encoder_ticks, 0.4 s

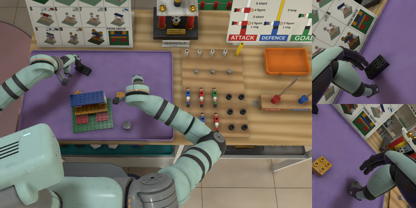R joints 38 45 -44 118 56 -101 93, 472 -161 881, -1 1 -100, 100 0 -1, 41, tips 13 13 104, 20 67 105, 5 67 105. L joints 50 35 -45 89 61 -74 48, 563 102 867, -1 -1 -100, -90 44 1, 44, tips 12 -11 104, 20 -67 105, 5 -68 105. Torso joints 272. Base. Camera 19 -237 1949, 35 0 -94, 1 -100 0
2485,2558,1549,3385,2682,894,3106,41,13,13,104,20,67,105,5,67,105,2619,2448,1532,3063,2744,1203,2590,44,12,-11,104,20,-67,105,5,-68,105,272,0,0,2048

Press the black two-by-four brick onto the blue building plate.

2450,2589,1555,3345,2628,998,3047,44,13,11,104,20,68,105,5,68,105,2664,2378,1517,2944,2728,1253,2531,44,13,-11,104,19,-68,105,5,-68,105,272,0,0,2048
